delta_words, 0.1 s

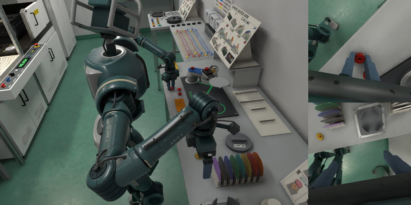R 97 574 459, 0 100 0, 10 0 -99, 110. L 41 829 1259, 1 100 -1, 80 0 61, 24. Base. Camera 837, -5 60 80, 100 9 0

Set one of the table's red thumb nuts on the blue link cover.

R right 0 L right 1 up 20 ccw 3 close 13 B500500500
